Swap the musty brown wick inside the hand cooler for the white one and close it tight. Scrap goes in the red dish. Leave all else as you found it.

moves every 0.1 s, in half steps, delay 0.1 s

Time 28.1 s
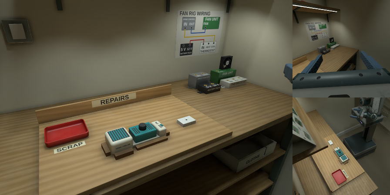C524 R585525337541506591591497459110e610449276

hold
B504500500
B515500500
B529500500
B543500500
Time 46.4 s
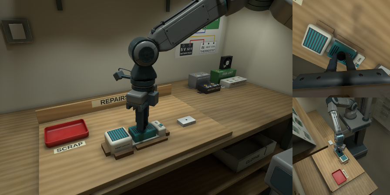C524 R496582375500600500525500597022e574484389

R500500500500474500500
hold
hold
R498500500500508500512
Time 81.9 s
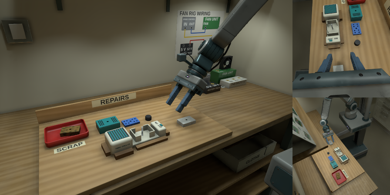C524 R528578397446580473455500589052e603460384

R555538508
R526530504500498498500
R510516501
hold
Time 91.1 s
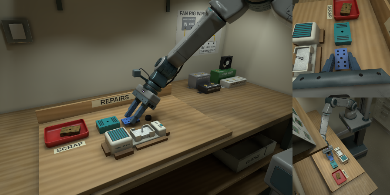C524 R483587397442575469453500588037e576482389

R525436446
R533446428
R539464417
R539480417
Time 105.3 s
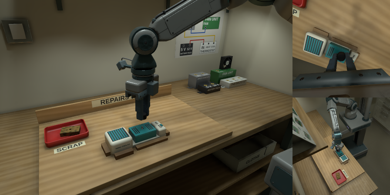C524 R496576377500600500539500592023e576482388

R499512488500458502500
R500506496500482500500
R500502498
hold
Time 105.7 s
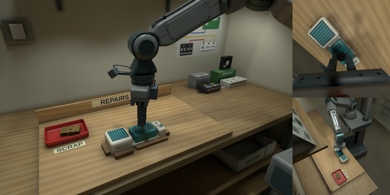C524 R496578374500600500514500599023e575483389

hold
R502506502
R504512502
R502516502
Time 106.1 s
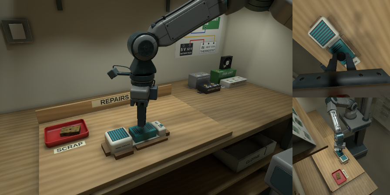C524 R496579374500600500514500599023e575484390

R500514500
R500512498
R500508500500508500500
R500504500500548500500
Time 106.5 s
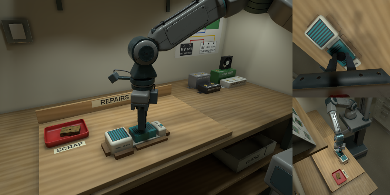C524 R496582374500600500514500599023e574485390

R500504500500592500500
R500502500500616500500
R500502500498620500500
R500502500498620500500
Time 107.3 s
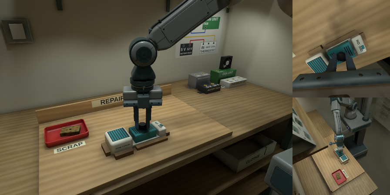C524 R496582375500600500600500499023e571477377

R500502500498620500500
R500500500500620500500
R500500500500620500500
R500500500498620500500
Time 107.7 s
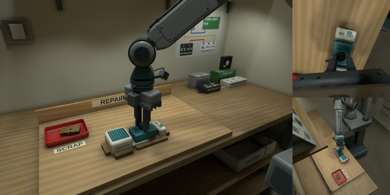C524 R496582375500600500554500416023e568473367

R500500500498620500500
R500500500498620500500
R500500498498620500500
R500500498498618500500
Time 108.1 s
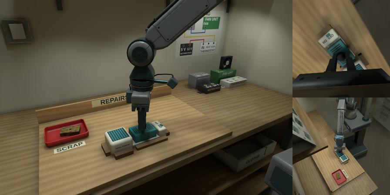C524 R496582375500600500469500405023e566472359

R500500498498618500500
R500500500498620500500
R500500500498620502500
R500500500498620502500
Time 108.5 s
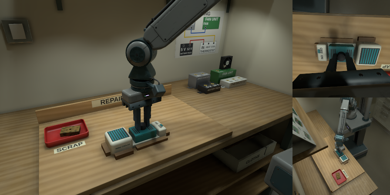C524 R496582375501600500407501462023e563471351

R500500500498620502500
R500500500498620502500
R500500500500620502500
R500500500500620502500
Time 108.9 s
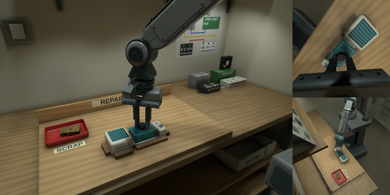C524 R496582375500600499407500538023e561472346

R500500500500620500500
R500500500498620500500
R500500500498620502500
R502500500500620500500
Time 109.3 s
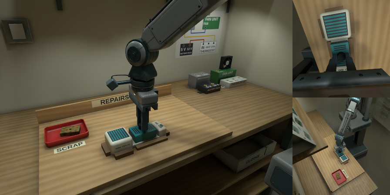C524 R496582375500600499481500598023e558474336

R502500498500612500500
R500500500500570500500
R500500500500526500500
hold
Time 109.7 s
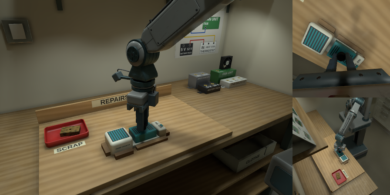C524 R496582375499600500543500590023e556476330

hold
R502500500500494498511
R500500500500480498500
R500500500500442500500
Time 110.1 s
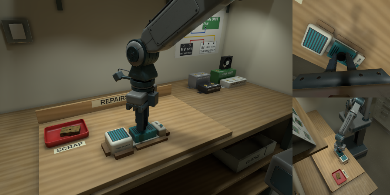C524 R496582374500600500541500591034e556476331

R500498500500404500500
R502498502500386500500
R500500502500382500500
R500500500500380500500
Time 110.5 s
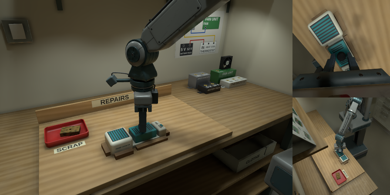C524 R496582375500600500484500599034e558474336

R500500500500380500500
R500498500500382500500
R500500500500382500500
R500500500502382500500
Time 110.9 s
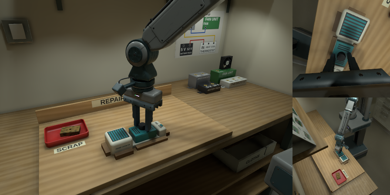C524 R496582375500600500414500551034e561472344

R500500500502382500500
R500498500500380500500
R500498502500380500500
R500500502500382500500
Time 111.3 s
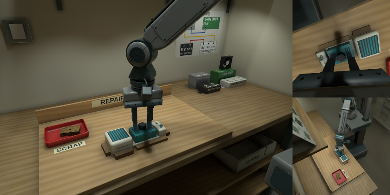C524 R496582374500600500406500467034e563471352

R500500500502382500500
R500500500502382500500
R500500500500382500500
R500500500500382500500
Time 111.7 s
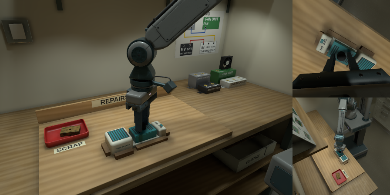C524 R496582375500600500475500403034e567472362

R500500500502382500500
R502502500502382500500
R502502500502380500500
R500500500502380500500
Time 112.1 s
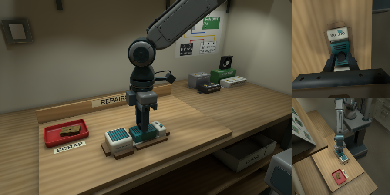C524 R496582375500600500558500418034e569474370

R500498500502382500500
R500500500500382500500
R500500502500382500500
R500500500502382500500
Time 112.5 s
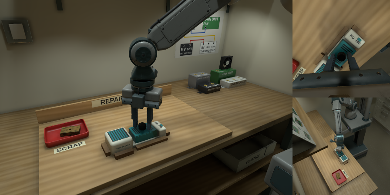C524 R496582375500600500600500492034e571477378

R500500500502382500500
R502500500502382500500
R500500502500382500500
R502500500500380500500
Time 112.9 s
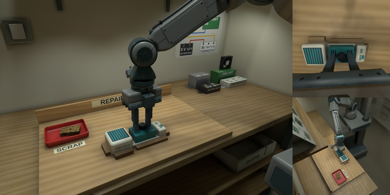C524 R496582375500600500570500571034e573482386

R500500500502388500500
R500502500502430502500
R500500498500474500500
hold
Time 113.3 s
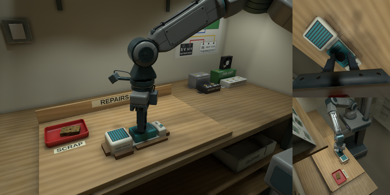C524 R496583375500600500514500599034e574485390

R500500500
R500500500500502500466
R500500500500508500500
R500500500500520500500
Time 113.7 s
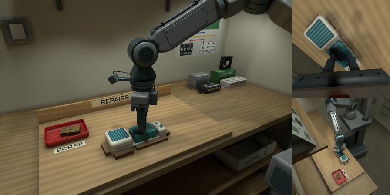C524 R496583374500600500514500599032e574485390

R500500500498558500500
R500500500498596500500
R500500500498614500500
R502500500498618500500
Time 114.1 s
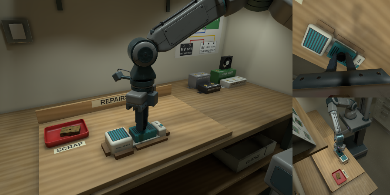C524 R496583375500600500560500580022e573481385

R500500500498618500500
R500500498500618500500
R500500498500620500500
R500500498498620500500
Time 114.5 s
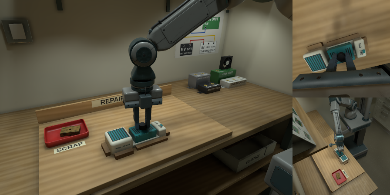C524 R496583375500600500600500506022e571477377

R500498500498618502500
R500498500500618500500
R500498500500620500500
R500500500498620500500
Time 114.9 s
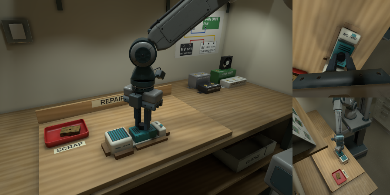C524 R496582375500600500568500427022e569473369

R500500498498618500500
R498498498498618500500
R498498498498618500500
R500498500498618500500
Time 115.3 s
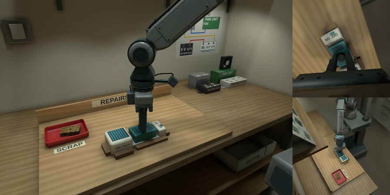C524 R496582375500600500499500400022e567472363

R500500500498618500500
R500500500498620502500
R500500498500620502500
R500498500500618500500
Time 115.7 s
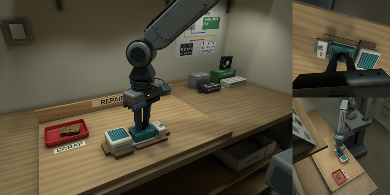C524 R496582375500600500416500445022e564471353

R500498500498618500500
R500498500498618502500
R500498500500620502500
R502500500500620500500
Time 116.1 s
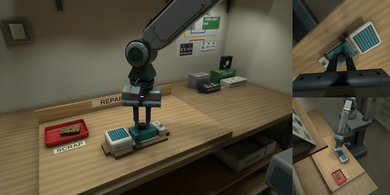C524 R496582375500600500404500529022e561472345

R500500500498618500500
R502498500498618500500
R502498500500618500500
R502498500500618500500
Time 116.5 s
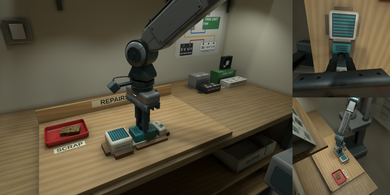C524 R496582375500600499460501592022e558474337

R500500500500620500500
R500500500500612500500
R500498498500570502500
R502498500500526502500
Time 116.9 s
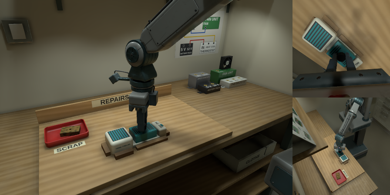C524 R496582375500600500533500594022e556476332

R502498500
hold
R500498500500498500512
R500498500500494500500
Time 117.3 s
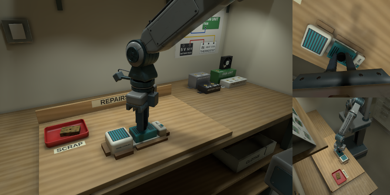C524 R496582375500600500544500590022e556477330

R500498500500484500500
R502500500500446500500
R502502500500406500500
R500500502500386500500
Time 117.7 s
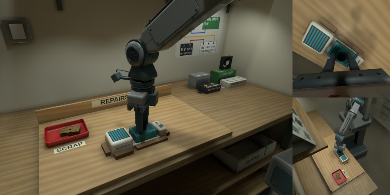C524 R496582374500600500518500598034e557475334

R498498500500382500500
R500498500500382500500
R500500500500382500500
R500500500500380500500
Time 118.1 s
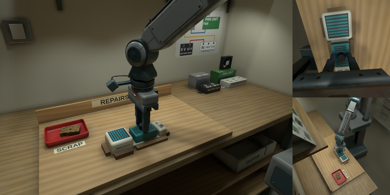C524 R496582375500600500437500578034e560473342

R500500500502380500500
R500500500502382500500
R500500500500382500500
R500500502500382500500
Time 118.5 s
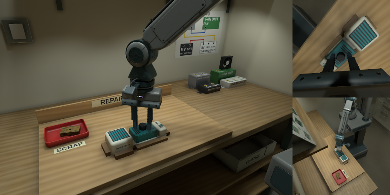C524 R496582374500600500401500512034e562472348

R500498502500382500500
R502498500502382500500
R500500500502382500500
R500500500502380500500
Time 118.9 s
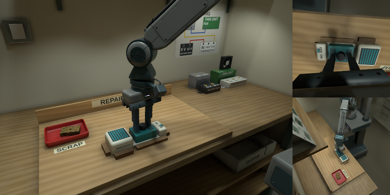C524 R496582375500600500427500432034e565471356

R500500500500380500500
R502500500500382500500
R500500500502382500500
R500502500502382500500
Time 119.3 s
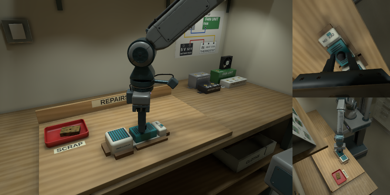C524 R496582375500600500516500401034e568473366

R500502500502382500500
R500500502500382500500
R500498500500382500500
R502500500502382500500
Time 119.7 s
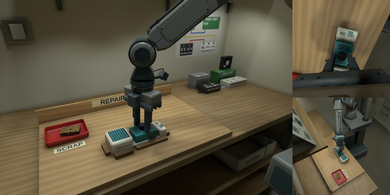C524 R496583375500600500586500449034e570476374

R502500500502380500500
R500500500502380500500
R500500502502382500500
R500500500500382500500
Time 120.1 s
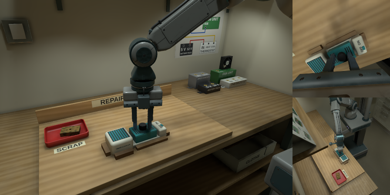C524 R496583375500600500594500533034e572479382

R500500500500382500500
R500502500502382500500
R500500500502386502500
R502500500500424500500
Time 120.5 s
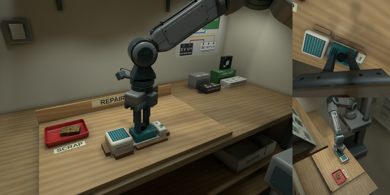C524 R496583375500600500546500589034e573483387

R502500500500470500500
R500500500
hold
R500500500500502500466
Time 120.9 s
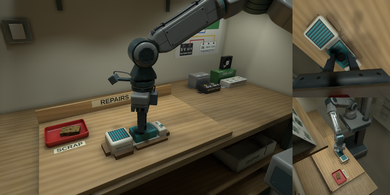C524 R496583374500600500513500599034e574485390

R500500500500506500500
R500500500500518500500
R500500500498554500500
R500500500498594500500
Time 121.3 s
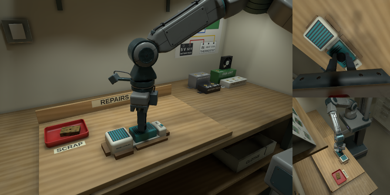C524 R496583375500600500524500597022e574484388

R500500498498614500500
R500500498498618500500
R500500498498618500500
R500498500498618500500
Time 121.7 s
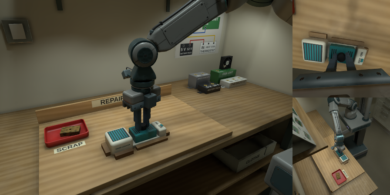C524 R496583375500600500587500549022e572479381

R500498500498620500500
R500498500498620500500
R500498498498618500500
R498498498500618500500
